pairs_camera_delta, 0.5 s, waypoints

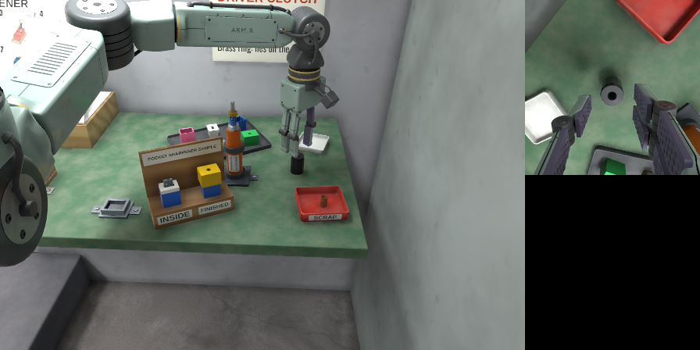R 81 -73 889, -1 82 57, -74 38 -56, 46. Base. Camera 1290, 1 -82 -58

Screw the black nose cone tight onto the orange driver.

position x=-1 y=+47 z=+33 | base forward=+0 left=+0 turn_left=+0.0
